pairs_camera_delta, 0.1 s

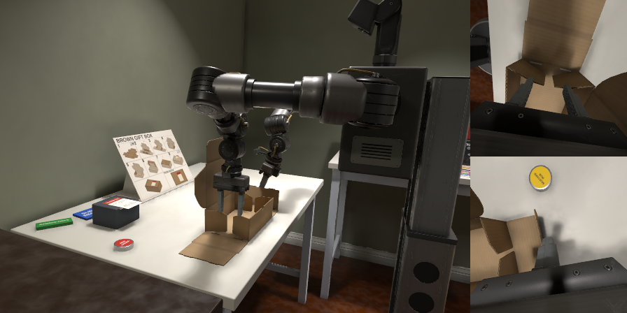R 112 134 1404, -33 89 32, 40 -17 90, 0. L -16 178 1094, -4 98 19, -91 -11 39, 59. Base. Camera 476, 4 -98 -19

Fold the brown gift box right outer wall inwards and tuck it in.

R: position x=-2 y=+2 z=-1 rotation rx=+0.0 ry=-0.3 rz=+0.8 | L: position x=-2 y=+9 z=+0 rotation rx=-0.4 ry=+0.0 rz=-0.3 grip=+2
